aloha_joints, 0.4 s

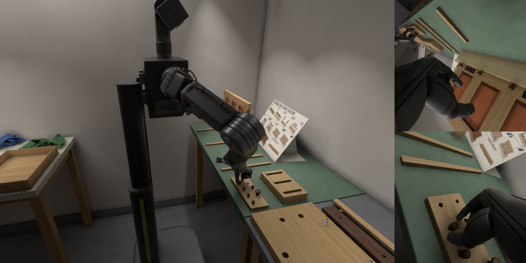R joints 60 63 -119 117 -5 -31 78, 355 -205 39, 0 0 -100, 82 57 0, 14, tips 13 21 105, 13 58 106, 5 37 62, -8 34 56, -18 33 50. L joints 48 89 -112 92 -131 -53 85, 387 444 157, 100 -2 -1, 2 91 42, 22, tips 12 -16 105, 12 -63 105, 6 -36 62, -8 -33 56, -18 -33 50. Torso joints 927. Base. Camera -36 -939 640, 22 89 -39, 97 -24 0
[0.832, 1.549, -1.962, 1.602, -2.290, -0.934, 1.483, 0.27, 0.012, -0.016, 0.105, 0.012, -0.063, 0.105, 0.006, -0.036, 0.062, -0.008, -0.033, 0.056, -0.018, -0.033, 0.050, 1.047, 1.102, -2.076, 2.036, -0.089, -0.536, 1.363, 0.17, 0.013, 0.021, 0.105, 0.013, 0.058, 0.106, 0.005, 0.037, 0.062, -0.008, 0.034, 0.056, -0.018, 0.033, 0.050, 0.927, 0.000, 0.000, 0.000]

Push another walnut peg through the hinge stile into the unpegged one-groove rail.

[0.832, 1.549, -1.962, 1.602, -2.290, -0.934, 1.483, 0.27, 0.012, -0.016, 0.105, 0.012, -0.063, 0.105, 0.006, -0.037, 0.062, -0.008, -0.034, 0.055, -0.018, -0.033, 0.050, 1.046, 1.101, -2.076, 2.036, -0.090, -0.537, 1.364, 0.05, 0.013, 0.027, 0.105, 0.013, 0.051, 0.106, 0.005, 0.037, 0.062, -0.008, 0.034, 0.056, -0.018, 0.033, 0.051, 0.927, 0.000, 0.000, 0.000]
